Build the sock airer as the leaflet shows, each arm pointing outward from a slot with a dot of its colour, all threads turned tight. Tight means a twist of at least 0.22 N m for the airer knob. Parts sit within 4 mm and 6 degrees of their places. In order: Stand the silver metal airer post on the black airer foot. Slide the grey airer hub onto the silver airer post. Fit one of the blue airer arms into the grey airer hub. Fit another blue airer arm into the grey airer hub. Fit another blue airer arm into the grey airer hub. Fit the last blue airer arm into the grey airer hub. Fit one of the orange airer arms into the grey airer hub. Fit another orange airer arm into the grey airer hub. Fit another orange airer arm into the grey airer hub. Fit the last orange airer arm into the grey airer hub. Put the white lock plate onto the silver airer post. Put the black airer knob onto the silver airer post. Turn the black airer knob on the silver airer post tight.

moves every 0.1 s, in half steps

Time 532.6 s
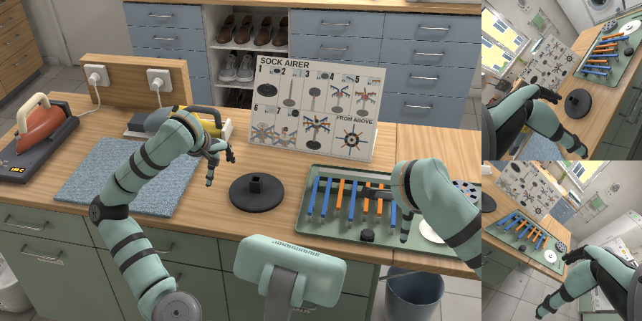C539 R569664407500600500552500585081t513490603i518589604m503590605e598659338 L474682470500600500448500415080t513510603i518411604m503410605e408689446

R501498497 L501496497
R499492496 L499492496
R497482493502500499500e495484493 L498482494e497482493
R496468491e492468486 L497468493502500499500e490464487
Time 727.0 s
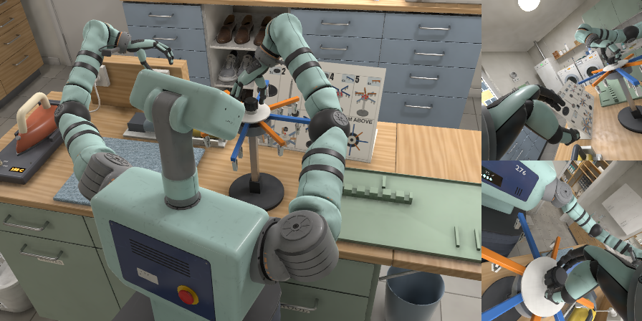C539 R494664516501600499404500473043t512512605i521568605m505567606e536649462 L427662570549584477414544475047t513491604i518430605m503430605e375665511

R501496494501494497500
hold
hold
R499498496500504500500t500504500i499497500m500497500
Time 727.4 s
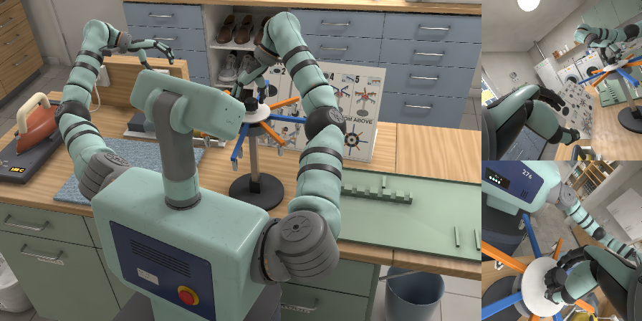C539 R494663515502600499404501471043t512512605i521568605m505567606e535648462 L428662570549584477414543475047t513491604i518430605m503430605e375665511

R501498494500506500500t500506500i499495500m500494500
R502496496500508500500t500506500i500495500
R502496496500514500500t500501500i500499500m500499500
R501498494500530500500t501508498i500497499m500496498
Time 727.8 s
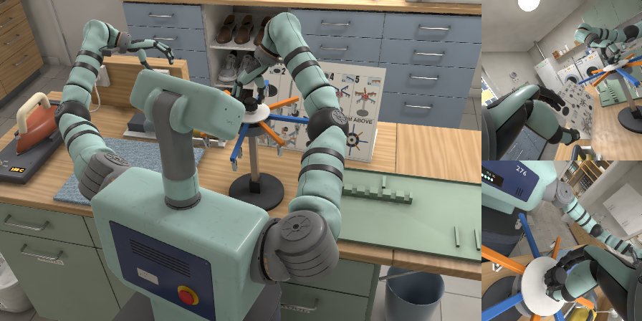C539 R494663516502600499403502478035t512516605i520563605m505563606e537650462 L428662570549584477414544475047t513491604i518430605m503430605e375665511

R501498494500548500500t502515497i499493499m500493498
R504496495500574500500t501513497i499494499m500494498
R504496495501596502500t502514497i499493499m500493498e567528474
R501496494501606502500t502515497
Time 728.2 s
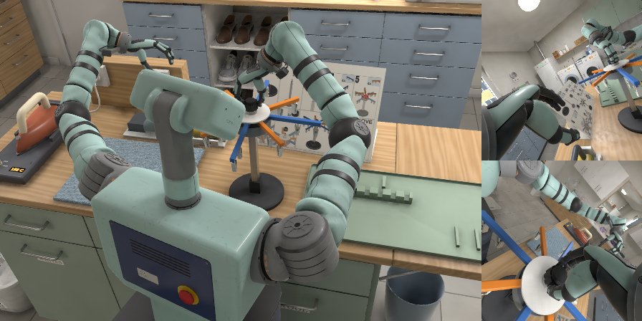C539 R494664515502600498405502530031t512518604i520562605m505562605e550655458 L428662570549584477414544475047t513491604i518430605m503430605e375665511

R500496493501608502500t502517496i499491498m500491497
R499496496501608502500t502518495i499490498m500490497e532466476
R499496496501608502500
R499496496500608500500t503516496i499491498m500492498
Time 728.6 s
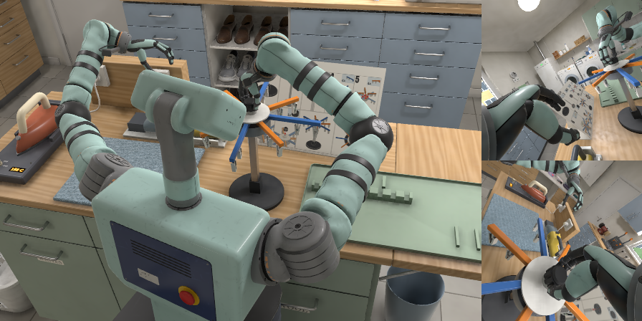C539 R494664515499600498457501590031t512519604i520562605m506561605e558648452 L428662570549584477414544475047t513491604i518430605m503430605e375665511

R499496496500608500500t503515497i499492499
R499496496500608500500t503513497i499493499m499493498
R502496496500608500500
R501496497500608500500t502511498i499494499m500494499e407416502
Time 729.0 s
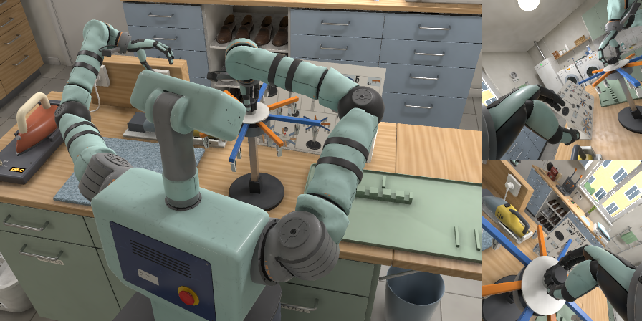C539 R494664515497600499537502593031t513518604i520562605m505561605e548627450 L428662570549584477414544475047t513491604i518430605m503430605e375665511

R501496497499608498500t501510498m500495499
R501496497501608497500
R501496497501604497500i499495499
R499494496501578497500
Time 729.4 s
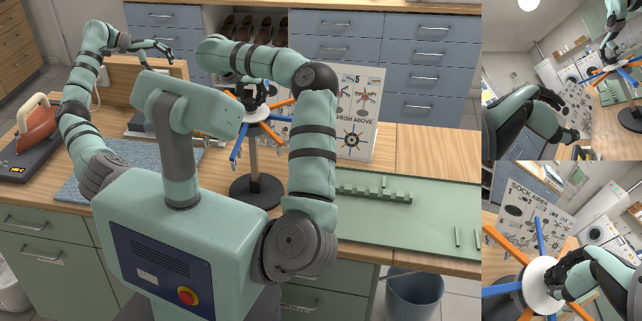C539 R494664515497600501593502538031t512518604i520562605m505561605e523614450 L427662570549584477414544475047t513491604i518430605m503430605e375665511

R499494496502548499500
R502494496500524500500
Rt502512498i500494499
R501496494
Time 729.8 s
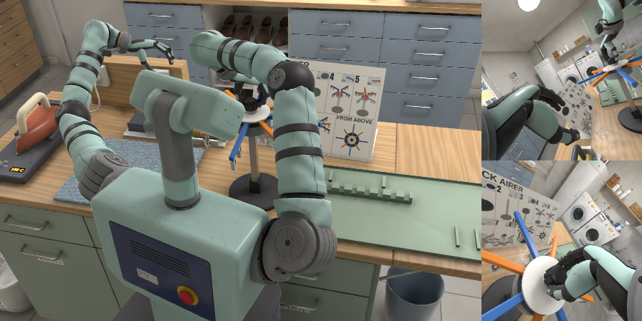C539 R494664515498600501599502516032t512518604i520562605m505561605e515613450 L428662570549584477414543475047t513491604i518430605m503430605e375665511

hold
Rt501509498i499496499m500496499
R499496496500496500500t500503500i499498500m500499500
R502496496500490500500t500499500i500501500m500501500
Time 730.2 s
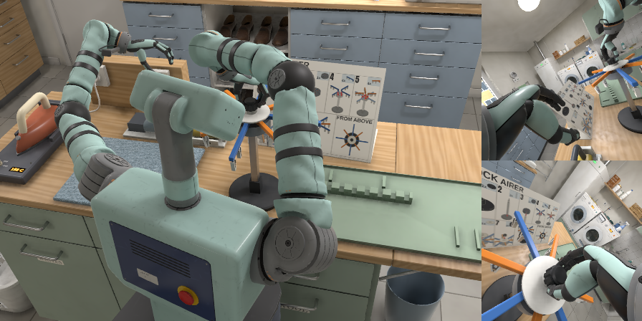C539 R493664515498600501598502517032t512518604i520563605m505562605e516613450 L427662570549584477414544475047t513491604i518430605m503430605e375665511

R502496496500476500500t500498500i500501500m500501500e531508503
R502496496500456500500t500498500i500502500m500502500
R502498496500432500500t500498500i500502500m500503500
R502500496501414502500t500496500i500504500m500504500
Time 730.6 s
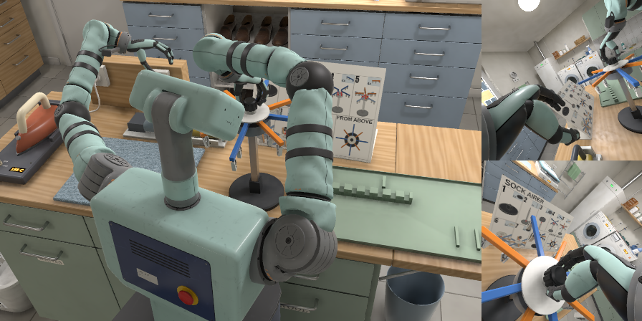C539 R493663515498600500587501549037t512515605i520565605m505564605e527615450 L427662570549584477414544475047t513491604i518430605m503430605e375665511

R502498496501406502500i500503500e605558507
R502496496500404500500t500497500i500501500
R503498498500404500500
R503498498501404502500
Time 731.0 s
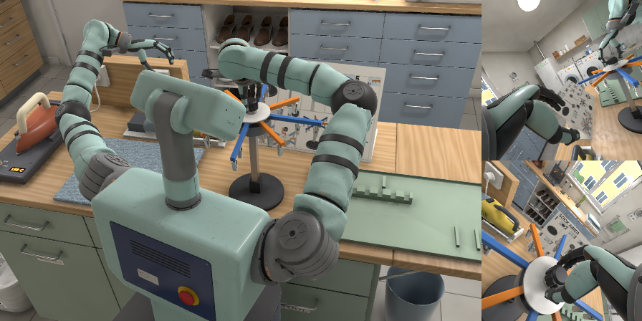C539 R494663515499600499533501594043t512512605i520567605m505567605e548628451 L428662570549584477414544475047t513491604i518430605m503430605e375665511

R501498497499404503500
R501500497498404501500
R501500497500404500500e521584510
R501498497500404500500
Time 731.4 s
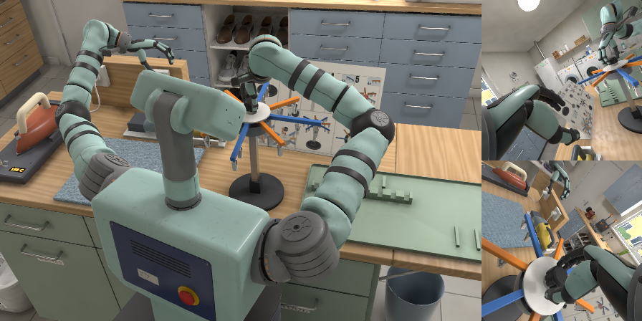C539 R494663515500600498462501592043t512512605i520567605m505567605e558646452 L428662570549584477414544475047t513491604i518430605m503430605e375665511

R501498497498404501500
R501500497498404501500e467544527
R501500497501404502500
R501498497500404500500
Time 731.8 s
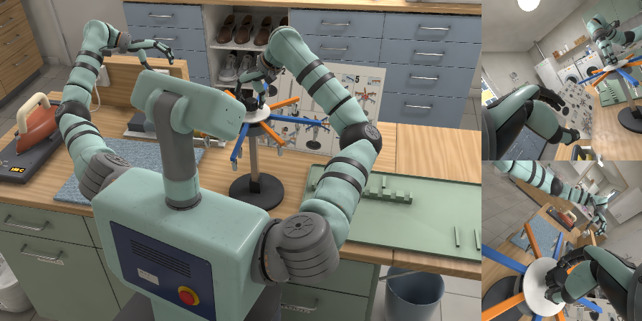C539 R494664515500600498410501543043t512512605i520567605m505567605e552656457 L428662570549584477414543475047t513491604i518430605m503430605e375665511

R501496497502404499500
R499498496502410499500
R498498497502432499500
R499496496502456499500
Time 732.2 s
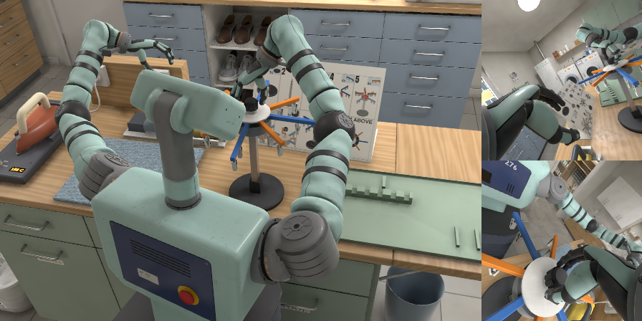C539 R494664516501600499402500480043t512512605i520567605m505567605e538650462 L427662570549584477414544475047t513491604i518430605m503430605e375665511

R501496494501478497500
hold
hold
R502498496500502500500
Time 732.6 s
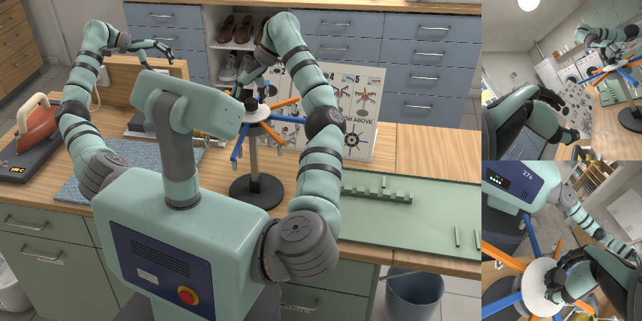C539 R494663515502600499405501470043t512512605i520567605m505567605e535648462 L428662570549584477414543475047t513491604i518430605m503430605e375665511

Rt501503500i500497500m500497500
R499498496500504500500t501506500i500495500m500495500
R499496496500506500500i500495500m500495500
R501496494500508500500t500501500i500499500m500499500
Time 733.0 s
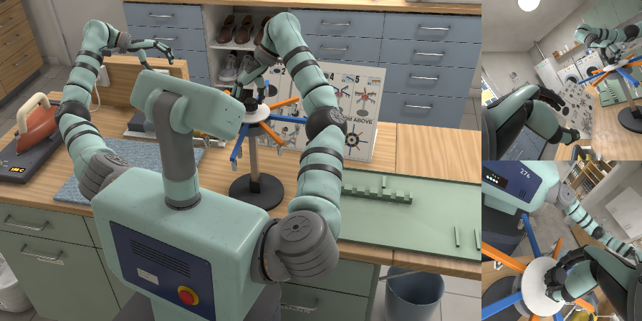C539 R494663516501600499404501473035t513516605i520563605m505563605e536649462 L428662570549584477414544475047t513491604i518430605m503430605e375665511

R501498494500514500500t500510498i499495499m500495498
R501498494500528500500t502522495i499490498m500490497
R502498496500548500500t502521494i499490498m500490497
R504496495500574500500t503521494i499489498m500489497
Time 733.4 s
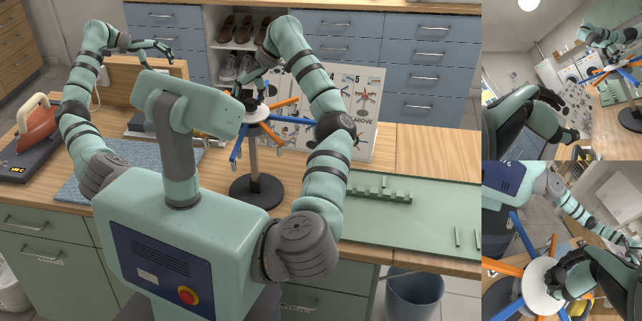C539 R494664516502600498400502495031t512518604i520562605m505561605e542652461 L428662570549584477414544475047t513491604i518430605m503430605e375665511

R504496495500594500500e566526473
R503496493501604502500t503520495
R501496494501604502500t503517496i499491498m500491498
R499496496501604502500t502513497i499493499m500493498
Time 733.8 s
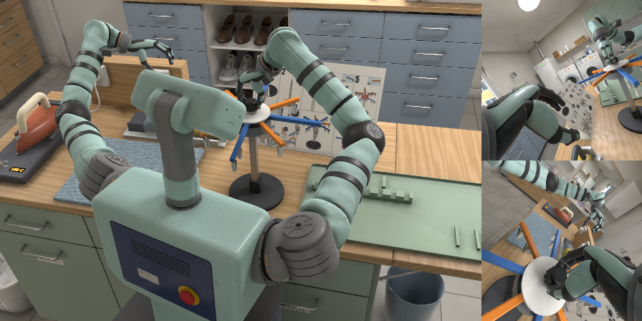C539 R494663515500600498423502564031t512518604i521561605m506561605e556653455 L428662570549584477414544475047t513491604i518430605m503430605e375665511

R499496496500606500500t502510498i499495499m500495499e517446479
R499498496500606500500t502507499i499496499m499496499
R501496497500606500500t502505499i499497499m499497499
R502496496500606500500i499497500
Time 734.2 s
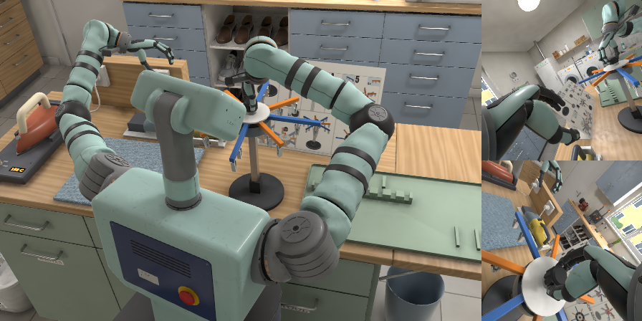C539 R494664515498600498492502600032t512517604i520561605m505561605e556638451 L428662570549584477414544475047t513491604i518430605m503430605e375665511

R502496496500606500500t502508499e432414502
R499496496500606500500t503512498i499494499m500495499
R499496496501606497500t503515497i499493499m500493499
R502496496501608497500t503514497
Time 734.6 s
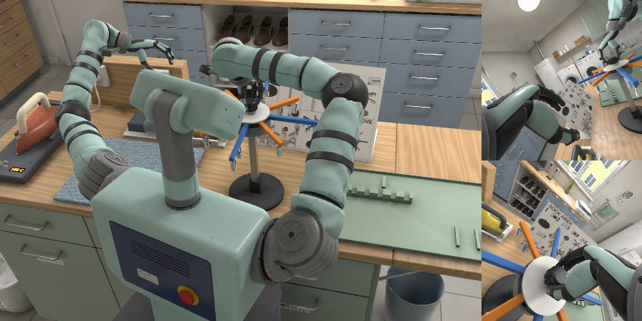C539 R494664515497600499566503575031t513517604i520561605m505561605e538619450 L428662570549584477414544475047t513491604i518430605m503430605e375665511

R502496496501602497500
R501496497502578499500t502512498m500495499
R501494497502548499500t502510498i499495499
R502494496500524500500t501509499m500496499
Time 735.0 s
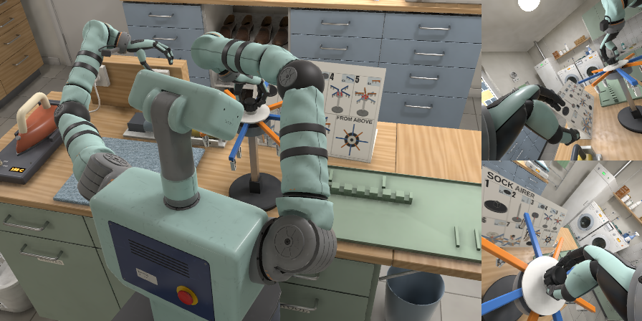C539 R494664515498600501597502526031t513517604i520562605m505561605e519613450 L427662570549584477414544475047t513491604i518430605m503430605e375665511

Rt501508499i499496499
Rt501507499m500497499
Rt502507499i500497500
R499496496t501505499i500498499m500498499
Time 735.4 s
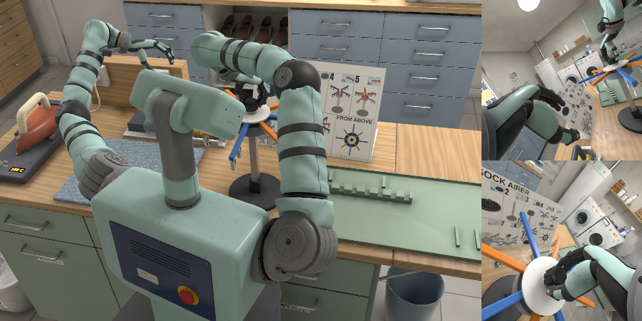C539 R494663515497600501597502523032t513517605i520562605m505561605e518613450 L428662570549584477414543475047t513491604i518430605m503430605e375665511

R499496496502496499500t500502500i500499500m500499500
R502496496502490499500t500499500i499500500m500501500
R502496496500472500500t500498500i500501500e532512505
R502498496500452500500t500498500i500502500m500502500
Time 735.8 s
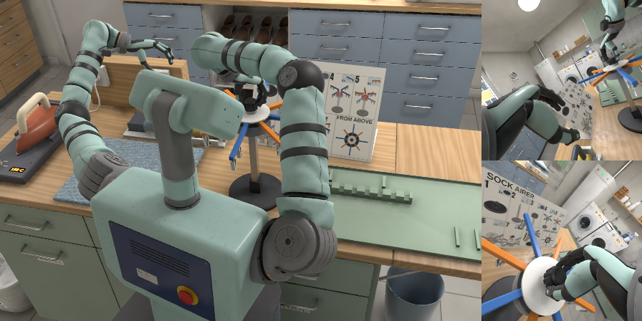C539 R494663515498600501594501533035t513515605i520563605m505562606e522613450 L427662570549584477414544475047t513491604i518430605m503430605e375665511

R502500496500426500500t500497500i500502500m500503500
R502498496498406501500t500496500i500504500m500505500
R502496496500396500500i500503500e611574508
R502496496501394502500
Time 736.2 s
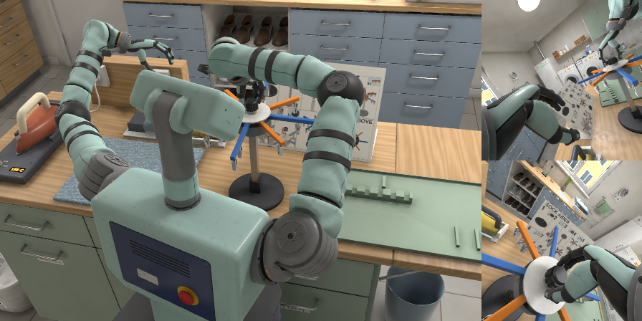C539 R494663515498600499554501584042t513512605i520567605m505567606e543623450 L428662570549584477414544475047t513491604i518430605m503430605e375665511

R503498498501394502500
R502500499500394500500
R501500497500394500500
R501500497498394501500
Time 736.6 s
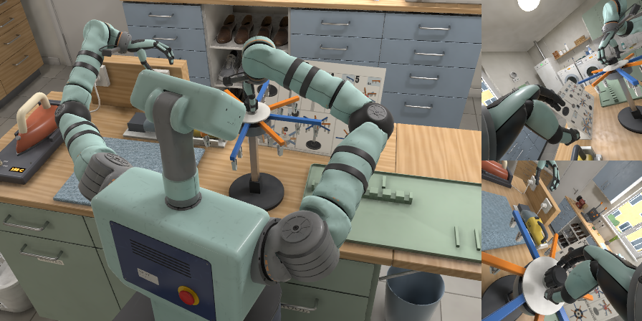C539 R494663515500600499476501597044t513511605i520567605m505567606e557642451 L428662570549584477414544475047t513491604i518430605m503430605e375665511

R501500497498394501500e498578518
R501498497499394503500
R501498497501394502500
R499498498500394500500
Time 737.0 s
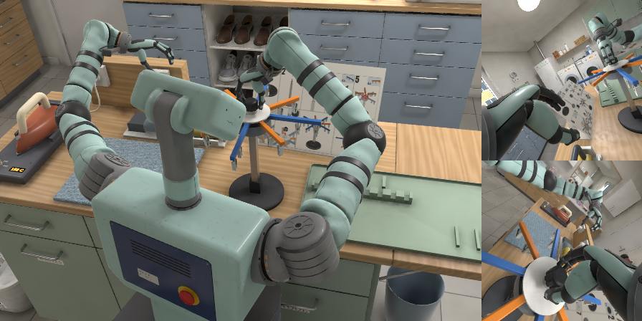C539 R494663515500600498414501550044t513511605i520567605m505567606e554655456 L428662570549584477414543475047t513491604i518430605m503430605e375665511

R498500497500394500500
R499498496500398500500
R499498496502422499500
R499496496502452499500
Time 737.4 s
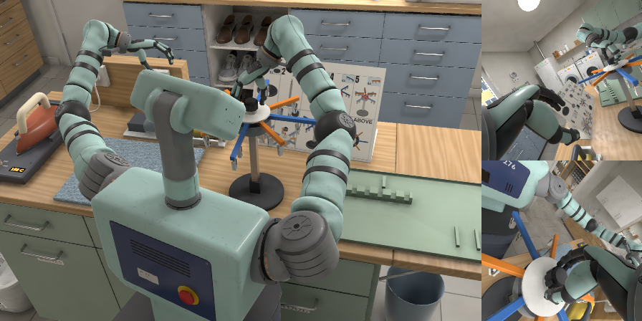C539 R494664516501600499402500481044t513511605i520567605m505567606e539650462 L427662570549584477414544475047t513491604i518430605m503430605e375665511

R501496494501478497500
R503498493501494497500
hold
hold
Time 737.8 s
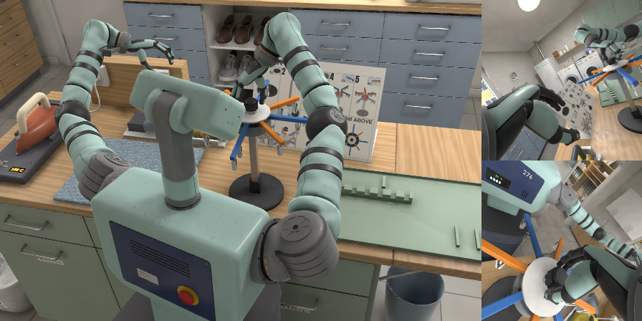C539 R494664515502600499404501471044t513511605i520567605m505567606e536648462 L428662570549584477414543475047t513491604i518430605m503430605e375665511

R499496496500504500500t500504500i500497500m500497500 L517494489494500502500
R499496496500506500500t500506500i500495500m500495500 L536492478485498503500e514514507
R502498496500508500500i500495500m500495500 L554488466479496504500e522526512
R502498496500514500500i500498500m500498500 L569486459473494506500e529528514
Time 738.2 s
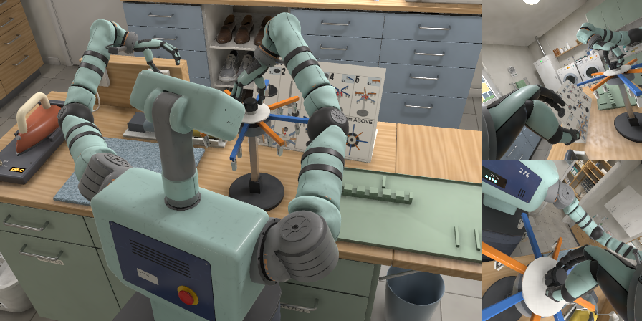C539 R494664515502600499403501474035t513515605i520563605m505563606e537649462 L435661566548582470413539469048t513491604i518430605m503430605e377668512

R501496494500528500500t501514497i499494499m500494498 L577484456469492508500e528516513
R501498494500544500500t502525493i499488498m500488496 L580484454469494508500
R502496496500568500500t503528491i499486497m500486495e553530482 L580488454468494507500
R502496496501590502500t503523493i499489497m500488496 L580494454467492508500
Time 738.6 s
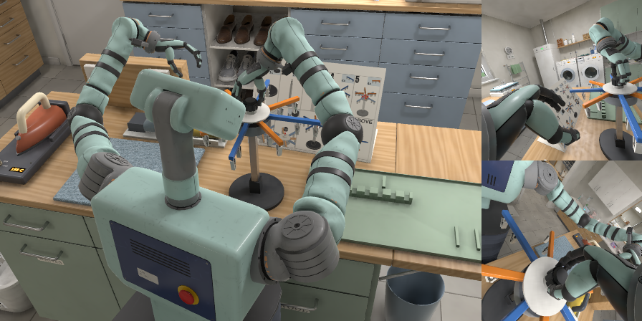C539 R494664515502600498400502509030t512519604i520561605m505562605e546653460 L452659557545576453413524457048t513491604i518430605m503430605e382670514

R501496494501598502500t503520495i499490498m500489497 L580502454467492508500
R501496494501600502500t503515497i499493499m499491498 L578510455467492508500
R501496494500600500500t503511498i499495499m499493499 L567520460468494507500
R499496496500598500500t502508499i499496499m499494499e520458479 L555524468473494506500
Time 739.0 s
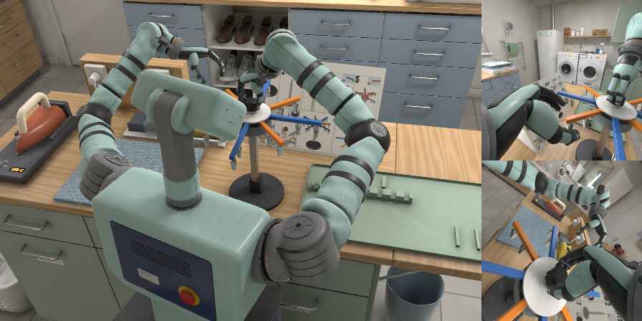C539 R494664515500600498433502574031t512518605i521561605m505563605e557651453 L468661548543565437415507448048t513491604i518430605m503430605e387671516

R499498496501598502500t502506499i499497499m500496499 L541522475479496504500
R499498496501600502500t502505499i499498500 L525518483487496502500
R499496496500600500500t502504499i499499500m500497499 L512508489
R502496496499600498500
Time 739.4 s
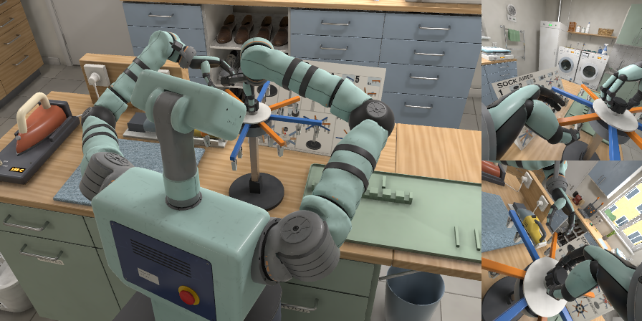C539 R494664515498600498502502600032t513517605i520561605m505563605e555635450 L475665544544559432416499446048t513491604i518430605m503430605e388674517

R502496496499600498500t502506499i500497499m500495499
R502496496502600499500t502510498i500495499m500493498
R499496496502600499500t502513497i499494499m500492498e398436503 L501498497
R499496496499596498500t502514497
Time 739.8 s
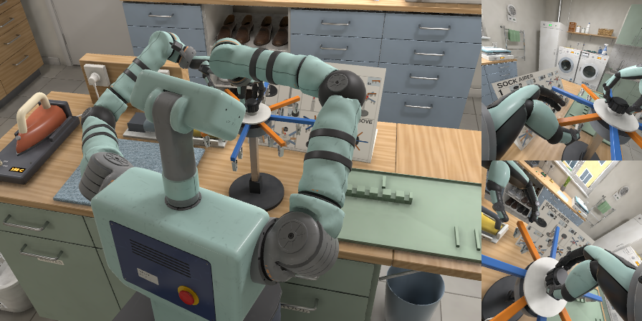C539 R494664515497600500570502572031t513518604i520560605m506562605e537618450 L475665544544559432416500446048t513491604i518430605m503430605e389674517

R501494497499574498500
R499494496501546497500t501512498
R501494494502522499500
R504494495500508500500
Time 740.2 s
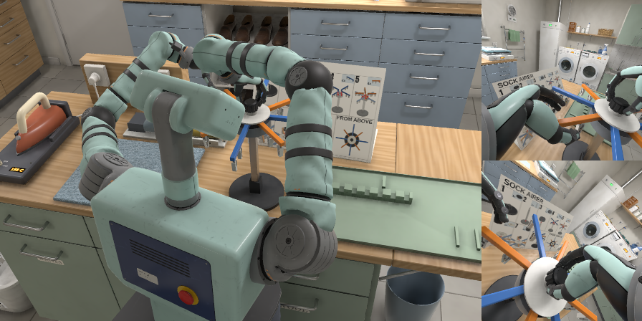C539 R493664515498600501592502540031t513518604i520560605m506562605e524613449 L475665545544559432416500446048t513491604i518430605m503430605e389674517

Rt502510498i500496499m499494498
R501496494t502509499m500495499
Rt502507499i500497500
Rt501505499i500498500m500497499 Lt500496500i500503500m500503500
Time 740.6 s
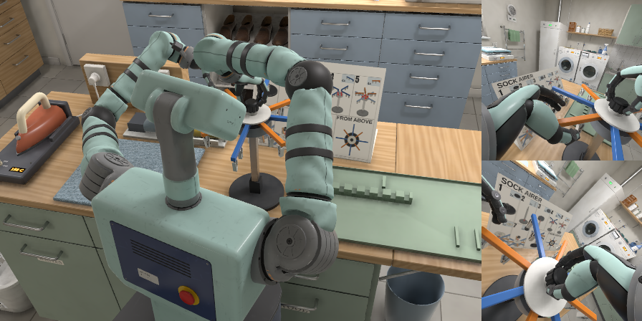C539 R494664515498600501592502539031t513518605i520561605m506562605e523613449 L475665544544559432416500446048t513491604i518430605m503430605e389674517

R499496496500496500500t500502500i500499500m500499500 L501504497t500491500i500509500m500508500
R501496497500490500500t500499500i500500499m499500500 L502514496t500487500i500512500m500512500
R502496496500474500500t500499500i500501500m500501500 L504520495t500489500i500512500m500512500
R502498496500454500500t500499500i500502500m500502500 L504522495t500490500i500512500m500512500
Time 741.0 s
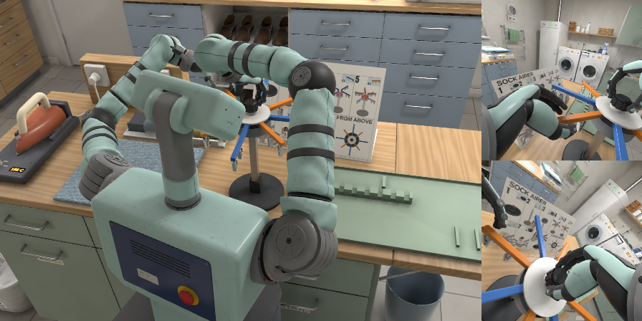C539 R494664515498600501588502548034t513516605i521561605m505563606e527614449 L475669544544559432416500446025t513479604i518442605m503441605e388676516

R502498496500430500500t500498500i500503500m500503500e583540505 L504518495t500497500i500503500m500501500
R502498496500410500500t500495500i500505500m500504500 L504514495t501492498i500505499m500503499
R504498495501402502500 Lt499500500i500503500m500503500
R503498498501400502500t500497500m500501500 Lt500497500m500505500
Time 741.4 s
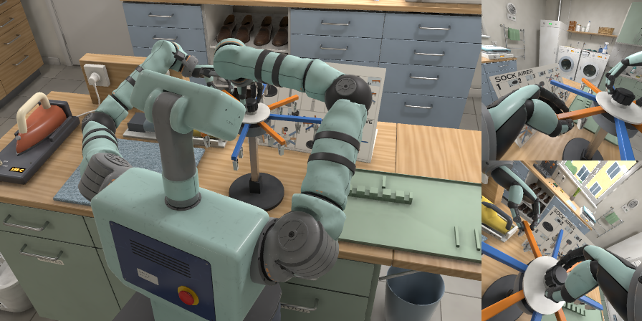C539 R494664515498600499542501591042t513512605i521566605m505567606e546625450 L475672544544559432416500446012t513473604i518449605m503447605e388678516

R501498497501400502500 Li500502500
R501498497500400500500e550598507 Lt501491498i500506498m500503499e503502501
R501498497500400500500 Lt502480492i499514494m500507496
R502498499498400501500 Lt503475488i499517492m500509495
